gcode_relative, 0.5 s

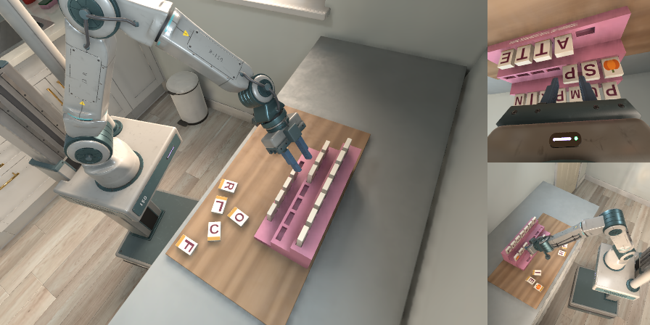R 641 112 132, 59 -25 -77, 40 92 1, 40. Base. Camera 669 -281 718, -26 50 -83, 95 30 -11

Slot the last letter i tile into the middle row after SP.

G91 G1 X-28.5 Y32.8 Z-10.8 A10.8 B20.0 C-38.3 S39.8
